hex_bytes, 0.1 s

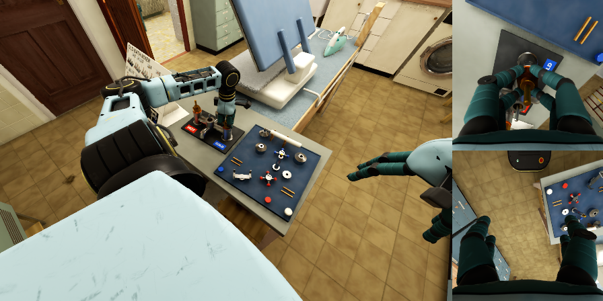R 301 303 119, 0 100 0, -59 0 81, 112, tips 19 -66 131, 19 66 131, -19 66 131, -19 -66 131. L 2 532 533, 0 100 0, -24 0 -97, 7, tips 20 10 130, 19 -12 130, -19 -9 129, -19 9 129. Base. Head 54 53. Camera 634, 0 81 59, 100 0 0

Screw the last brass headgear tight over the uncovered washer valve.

800800800800800800000800800800800800800800800800800800800800800800801803ABFFFF800800800800800800800800800800800800800800800800800
